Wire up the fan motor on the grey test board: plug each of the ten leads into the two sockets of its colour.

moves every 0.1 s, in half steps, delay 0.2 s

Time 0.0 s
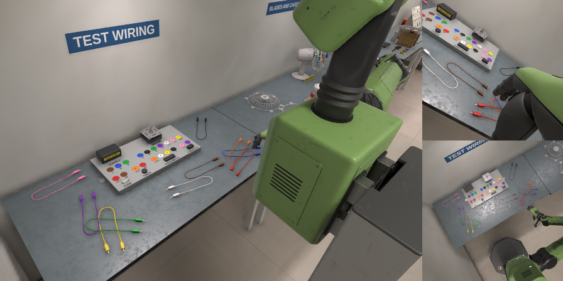C538 R567679468500600500434500575096t515488623i521606624m504606625r487607622e636578450

hold
Rm500498500
Ri498500500m500481499r500489501
Ri496500500m500456485r500458494
Ri495500500m502444462r502436467
Rm502458456r503448447
Ri498500500m502481468r502477457
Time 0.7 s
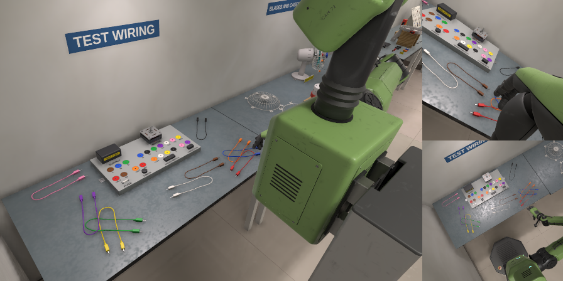C538 R567679468500600500434500575086t515488623i518605624m504573618r487578620e636578450

Rr501496478
Rm500499494r500499493
Rt500501500i500499500m500500495r500500495
R503500503502506500500t500509501i499491501r500501496
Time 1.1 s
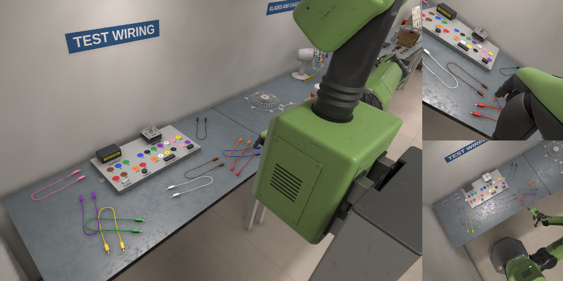C538 R567679468500600500434500575071t515488623i516605624m506543578r490540571e636578450

R513500507504514499500t500513501i500488501
R521498514507524498500t500515501i500485501
R531496518509532498500t500513500i500486500
R536494521511536499500t500513500i500487500
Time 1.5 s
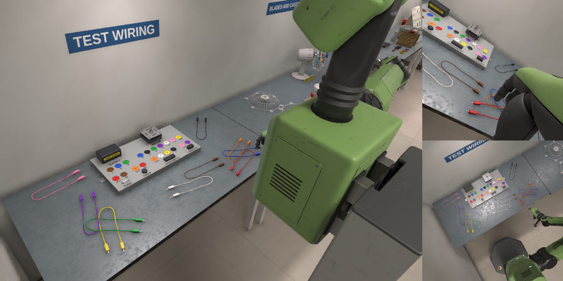C538 R569679469501600502440499580056t515498624i515595625m506543574r490540566e637579449

R540492520513540499500t500514500i500488500
R544490521515542498500t500513500i500488500e523530473
R546488522515544498500t500510500i500488500
R550484525516548500500t500509500i500495500
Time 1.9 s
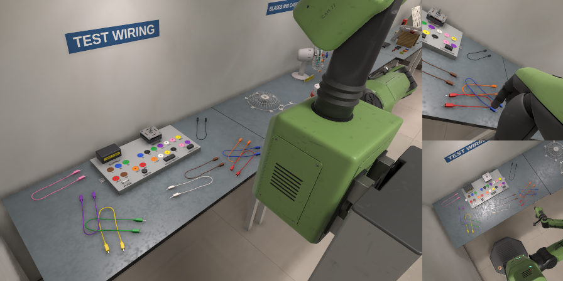C538 R577677474503599510465492593031t515514624i515578625m506543574r490540566e642584444

R555480526518552500500t500507500i500495500
R561476528520554501500t500502500
R564476526520554501500t500499500i500499500
R561476528522554501500t501511497i501488497m500500499r500500499
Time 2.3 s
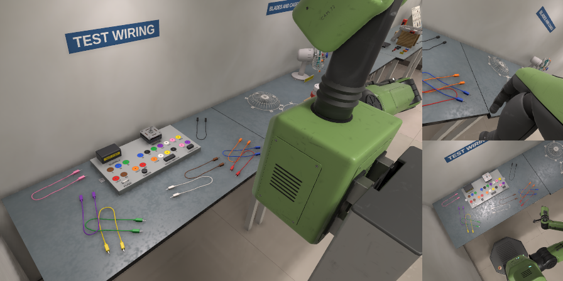C538 R589674480509597521502479598017t515525624i515570625m506543574r490540566e646591439

R561476529522554503500t500501500i500499500m500500501r500499500
R562476532524552504500t501512497i501489497m500500499r500500499
R562478532524552504500t499497501i499503501m500500501r500500501
R562480534524552504500t499497501i499504501
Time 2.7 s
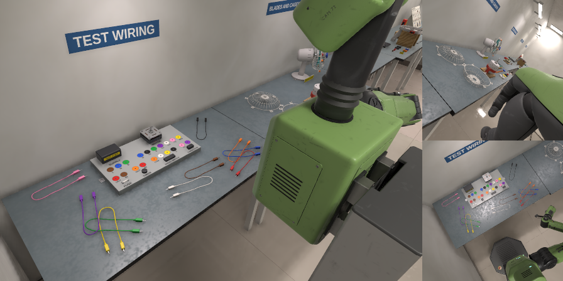C538 R603669487517594531541465584009t516529623i516564624m506543574r490540566e649600433

R561482536525552506500
R563482538527552507500
R560482540527550507500
R560482542527550507500t500499500
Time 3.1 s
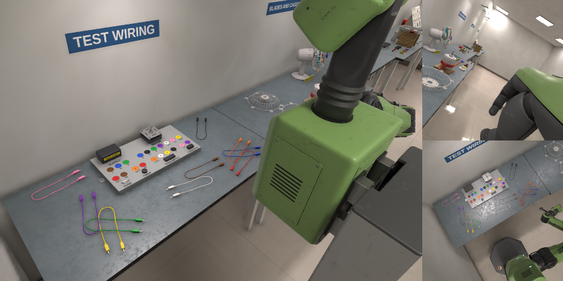C538 R617665495527588539571455553013t515527624i515567625m506543574r490540566e648608430

R561480544527550509500
R561478546529550509500
R560474548531548510500
R558472547530546512500
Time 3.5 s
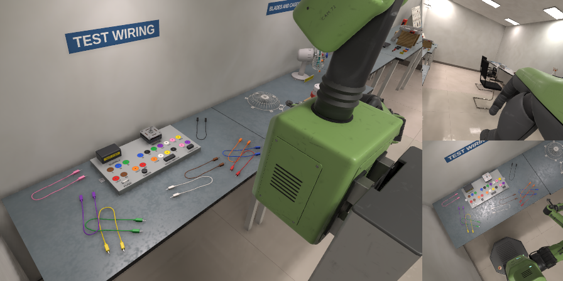C538 R630661505538582543587453513014t515526624i515567625m506543574r490540567e643615431

R560466548530548512500
R560462542530548514500
R559460535530546514500
R561458529530546514500
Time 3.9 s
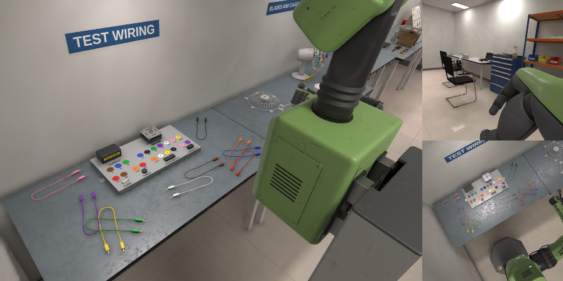C538 R644654516547576546588464470014t515526624i515567625m506543574r490540567e636618437

R559458521527548515500
R553466509525548516500
R549474502524548518500
R543478494522548520500
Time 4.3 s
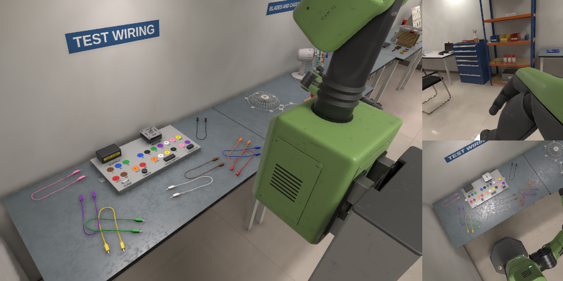C538 R657645521555572542573484434014t515526624i515567625m506543574r490540567e628616446

R538480487519550521500
R531482481519550523500
R526484478517548525500
R519486472514546526500
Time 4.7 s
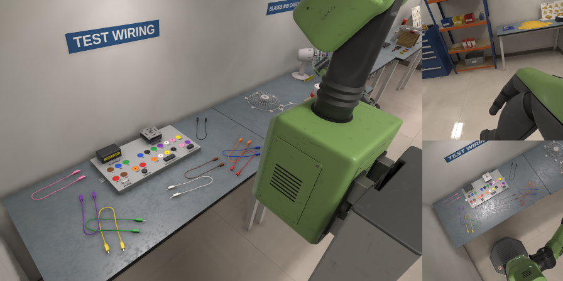C538 R667641519557575533544506410014t515526624i515567625m506543574r490540567e622609454

R514486468512544526500
R506490468509538523500
R500494473507530520500
R499498481505520514500
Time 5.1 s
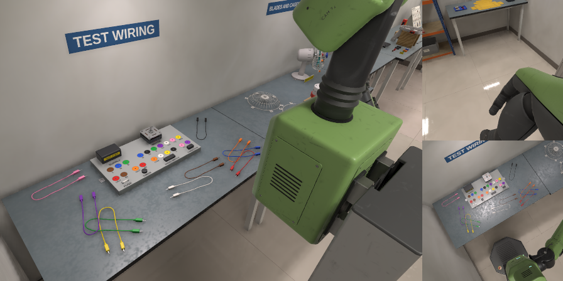C538 R670638513551583522508521403014t515526624i515567625m506543574r490540567e619597459

hold
hold
R500498500500500500500
B500500502
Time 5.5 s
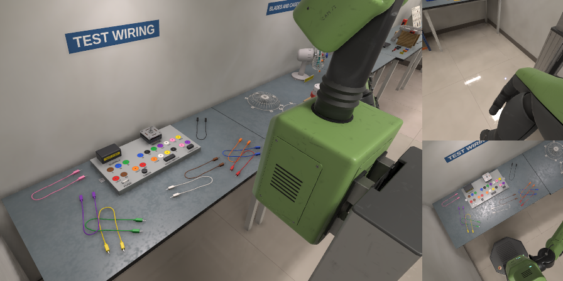C538 R670638510547587519494524403014t515526624i515567625m506543574r490540567e619591460

B500500506
B500500513
B500500520
R496500501 B501500527
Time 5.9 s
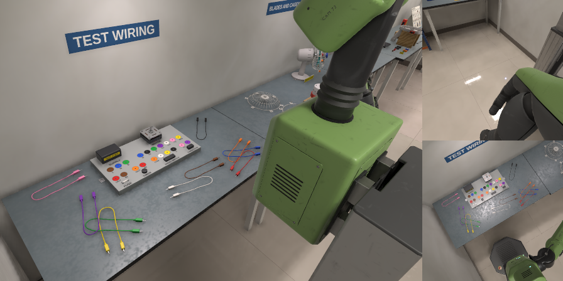C538 R668638511546587519495524403014t515526624i515567625m506543574r490540567e618591461

B501500533
R496500501 B500500539
B500500544
R498498500500498500500 B501500549
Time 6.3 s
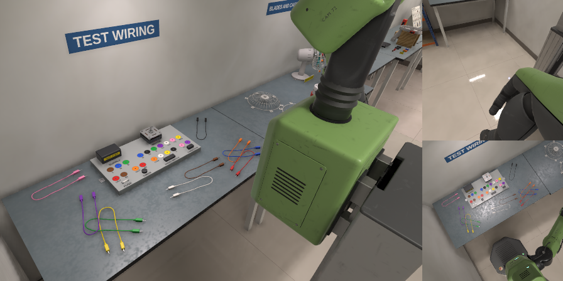C538 R653638520544587523504524403014t515526624i515567625m506543574r490540567e609591465

B501500554
B501500559
B501500564
B501500568
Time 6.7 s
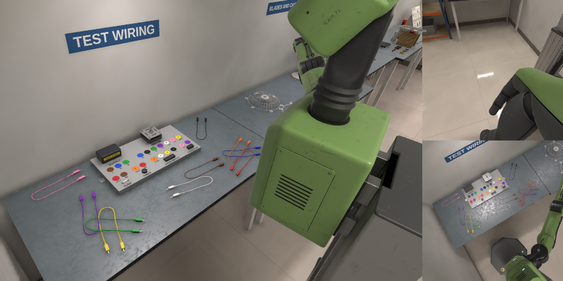C538 R624638532540587530520524405014t515526624i515567625m506543574r490540567e590591471

B501500571
B501500574
R498500500 B501500577
B501500580
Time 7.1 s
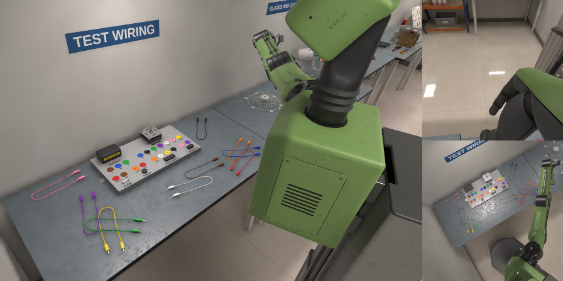C538 R582638542533587538539524411014t515526624i515567625m506543574r490540567e563591474

B501500582
R499498498 B501500582
B501500583
B501500584
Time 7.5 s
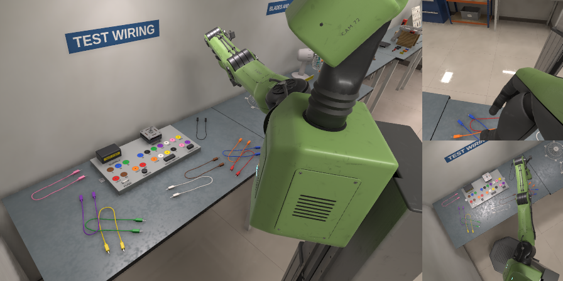C538 R532638541522587545560524424014t515526624i515567625m506543574r490540567e530591471

B501500584
B501500583
B501500582
B501500579
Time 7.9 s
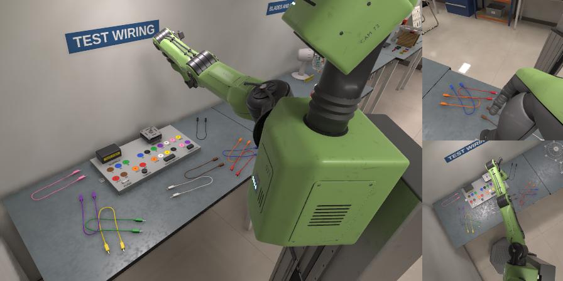C538 R482638528510587549577524441014t515526624i515567625m506543574r490540567e499591460

B501500578
B501500575
B501500571
B501500568
